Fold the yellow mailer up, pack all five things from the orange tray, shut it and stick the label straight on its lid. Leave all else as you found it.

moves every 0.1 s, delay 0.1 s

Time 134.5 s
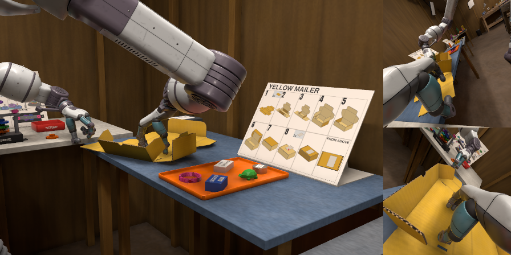C511 R461587590507599513416499555079t520508653i528606654m506607654e511516466 L389588615534591478424541550029t524476633i525408635m509446593e270496592

L509518496494500492500
L515505492494500491500e507525490
R501502502500500500500 L501502502499500500500
Lt500501500
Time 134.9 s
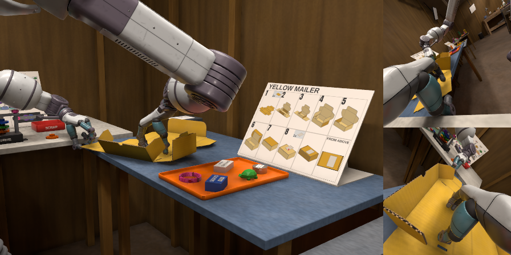C511 R461587590507599512416499555079t521508653i529607655m506607654e511516466 L390592615538589476425545549028t524475633i525408635m509446593e272502591

hold
hold
hold
R501507500 L503504497503501506500t499502500
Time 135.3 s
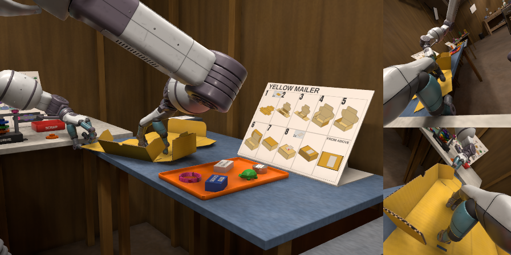C511 R461587590507599513416499555079t522508653i530607655m506607654e511516466 L391592615538589476425545548028t525476633i525408635m509446593e272502591

R501512500 L506506494506501510500
R501514499 L507505494505501507500t500501500
R501516499 L506506495t500499500
R501517499 L506503497499500499500
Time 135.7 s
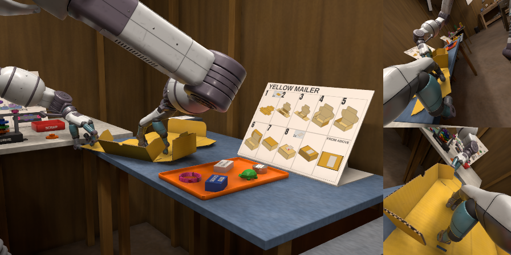C511 R461587591507599513416499555080t522507653i529607655m506607654e511516466 L393594613529594481422535552030t524477633i525408635m509446593e274499593

L505497499497500496500
L505492499496500494500
L506489500496500495500
L510490506498500498500e505498504
